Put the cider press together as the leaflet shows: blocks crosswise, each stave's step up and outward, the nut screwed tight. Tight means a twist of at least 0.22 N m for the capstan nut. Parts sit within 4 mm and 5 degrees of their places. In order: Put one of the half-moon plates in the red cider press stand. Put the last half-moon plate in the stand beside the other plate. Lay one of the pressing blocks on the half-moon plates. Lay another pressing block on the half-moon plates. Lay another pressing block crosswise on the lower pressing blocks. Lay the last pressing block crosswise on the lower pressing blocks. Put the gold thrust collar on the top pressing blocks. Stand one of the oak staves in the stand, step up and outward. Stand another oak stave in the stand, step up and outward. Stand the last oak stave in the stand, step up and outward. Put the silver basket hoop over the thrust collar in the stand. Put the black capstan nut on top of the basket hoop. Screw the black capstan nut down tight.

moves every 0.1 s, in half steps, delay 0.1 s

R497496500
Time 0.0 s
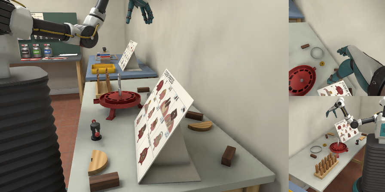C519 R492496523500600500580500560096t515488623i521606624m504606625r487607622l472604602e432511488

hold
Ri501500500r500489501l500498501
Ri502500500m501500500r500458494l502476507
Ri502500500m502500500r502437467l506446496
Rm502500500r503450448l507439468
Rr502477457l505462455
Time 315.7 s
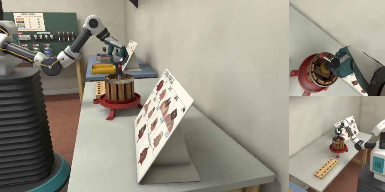C519 R465546520503600501597497522032t515524624i524571626m506571625r490543556l478542551e381550517

R496494501t502520494i498488497m500489496
R496494501500500500500
R496494501
hold
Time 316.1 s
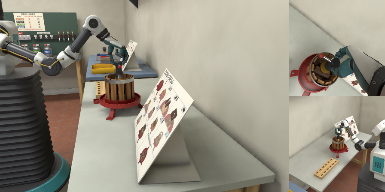C519 R465546520503600501597497522032t515524624i524571626m506571625r490543556l478542551e381550517

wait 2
R496496501t502517496i499490498m500490497
Rt501507499i499496499m500496499
Rt500499500i500501500m500501500
Rt500497500i500503500m500503500
Rt500495500i500504500m500504500
Rt500492500i499507500m500507500r500498504l500499503
Ri499505499r500499503
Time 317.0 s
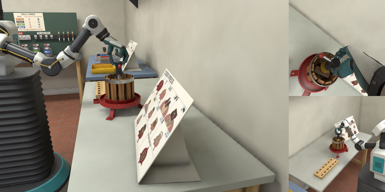C519 R465546520503600501597497522041t515520624i524575626m506575626r490543556l478542551e381550517

Rt500496500i500502500m500502500r500498507l501498506
Rt500499500r500499504l500499503
Rr500500504l500500503
Rr500500502l500500502
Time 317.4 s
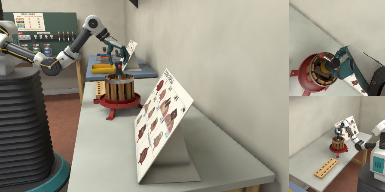C519 R465546520503600501597497522049t515515624i524579626m506579626r490541562l478540556e381550517

R496484501r500500502
R496468501r500500502
R494460503500500497500r500500502l501500501
R490464507r500499501
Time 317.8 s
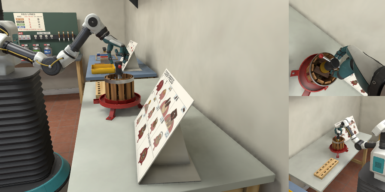C519 R465542520503600501597497522049t515515624i524579626m506579626r490541565l478540558e382547517

R476476515502500493500r500499501
R458490523503500486500l500499501
R454504524505500485500
R460504519503500486500
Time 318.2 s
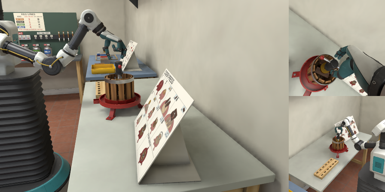C519 R460539523510599502597490522049t515515624i524579626m506579626r490540566l479539559e379554519

R476502512
hold
hold
hold
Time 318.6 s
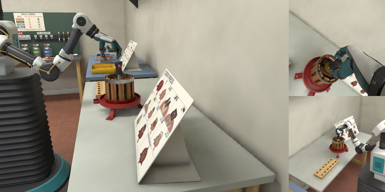C519 R456540525515599503596485522049t515515624i524579626m506579626r490540566l479539560e377557519

hold
R496496501t510505501i500508500m500502500
Rt536523496i501524497m500517502r500498510l500499503
Rt552545482i502550484m499542498r497519544l498504523
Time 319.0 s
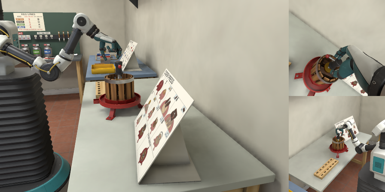C519 R456540525515599503596485522049t521517625i524583626m506580626r490540566l479539560e377557519

Rt543562464i502549478m498560485r493568551l490535543
Rt508567455i501533480m498549480r493600520l484573530
Rt487548465i500514488r496580492l484574504
Rt488520485i500507493m500510491r499537482
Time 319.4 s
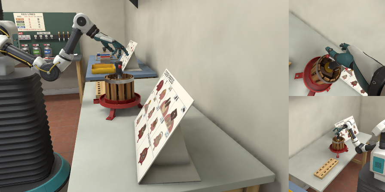C519 R456540525514599503596485522042t574579591i526635606m505639615r484602621l473573604e377557519

Rt494504499i498497503m500503497r500512490
Rt498488509i492470521m499474514r500488508l499502498
Rt489475513i490435528m499421511r503443517l503471513
Rt478462509i493425518m501402474r506407490l512432502
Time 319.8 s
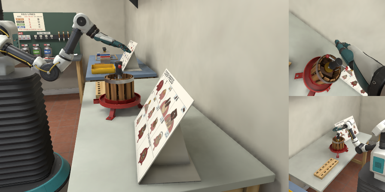C519 R456540525515599503596485522017t558596582i521622616m504632618r483632609l462616591e377557519

Rt467455496i498442504m503430452r506420457l515427473
Rt476468493i501471497m502474459r504460451l509454457
Rt485482496
Rt494494499i501496499m500499495
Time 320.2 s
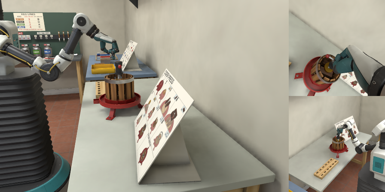C519 R456540525515599503596485522000t527548583i516554626m506544577r490540573l476538566e377557519

Rt498498498i501496499r500500495l501500497
R500508503t498498499i500496499
R498524504t499499499
R498536504t498499499
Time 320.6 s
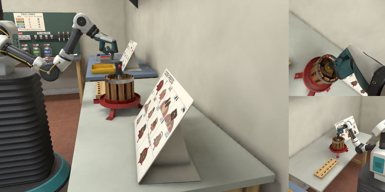C519 R456541525515599503596485522000t523545581i517549625m506544574r490540567l478538560e376558519

R498538504
R510526513
R525510526
R549498528
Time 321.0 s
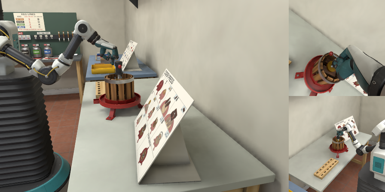C519 R458549527514599503596485522000t521544580i517548625m506544574r490540566l478538560e374561521

R569498517
R577498485
R569500451i500503501
R536498422
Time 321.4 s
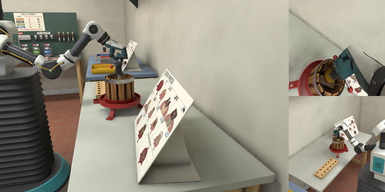C519 R472549528514599503596486522000t521544580i518546624m506544574r490540566l478538560e380551520

R498500408i500502501
R455502421i499500500
R425500447i499500500
R411498493
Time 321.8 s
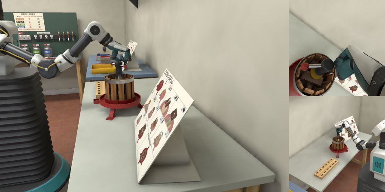C519 R472550513514599503596485522000t521544580i517550625m506544574r490540566l478538560e379553509

R413498533i500499500
R440500571i500498499
R475500590i500497499
R520500588i500498499
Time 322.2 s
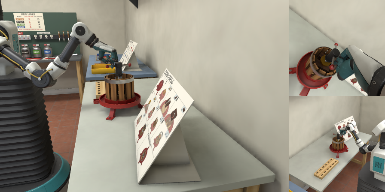C519 R456550518515599503596484522000t521544580i517548625m506544574r490540566l478538560e372564513

R556500571i499500500
R578498530i500501500
R584498489i500501501
R566498448
